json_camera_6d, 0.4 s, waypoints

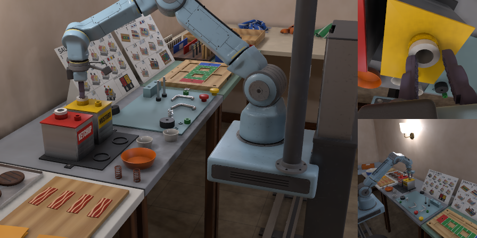R -327 -84 1614, 0 92 39, -17 -38 91, 30. Base. Camera 688, -1 -93 -38
{"arm": {"position": [-0.327, -0.084, 1.614], "rotation": [-0.985, 0.069, -0.158, -0.172, -0.383, 0.908], "gripper": 0.030}, "base": [0.000, 0.000, 0.000]}

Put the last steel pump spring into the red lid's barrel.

{"arm": {"position": [-0.319, -0.092, 1.608], "rotation": [-0.984, 0.071, -0.162, -0.177, -0.376, 0.910], "gripper": 0.030}, "base": [0.000, 0.000, 0.000]}
